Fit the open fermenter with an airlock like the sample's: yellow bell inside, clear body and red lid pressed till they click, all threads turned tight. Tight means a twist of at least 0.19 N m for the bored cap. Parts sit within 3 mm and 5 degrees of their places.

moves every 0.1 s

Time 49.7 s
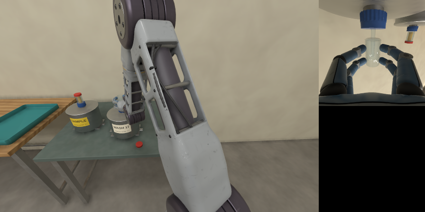C531 R440589413450513585414504449029t518480646i518525646m482525646r482478646e491493326 E458531

R500510500
R500511500
R500511500
R500508500
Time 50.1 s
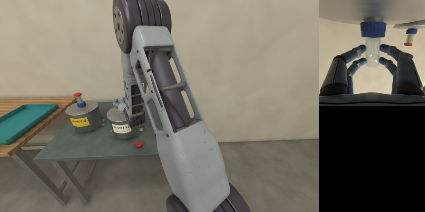C531 R440593413450513585414504449029t518480646i518525646m482525646r482478646e489496329 E458531

R500509500
R500509500
R500510500
R500511500
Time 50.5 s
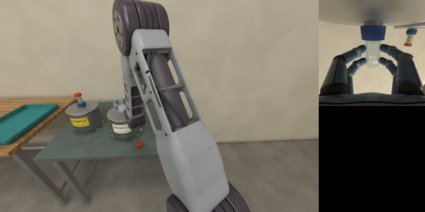C531 R440594413449512585414504449029t518480646i518526646m482525646r482478646e488497330 E458531

R499511501
R499508501
R499505501
R500501501
